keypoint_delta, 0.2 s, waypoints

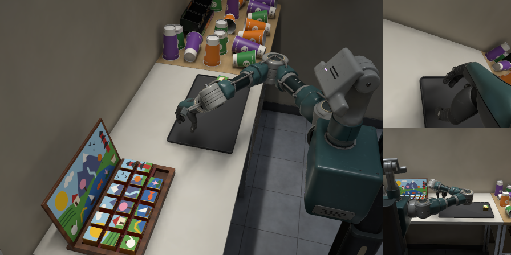R -16 937 1090, -5 100 5, -62 -7 78, 50, tips 15 14 124, 24 79 126, 7 80 125, -10 40 65, -21 39 59. Base. Camera 1032, 0 66 75, 100 0 0

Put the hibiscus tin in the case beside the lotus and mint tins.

R527500572494500494517502509t500500500i500500500m500500500r500500500l500500500
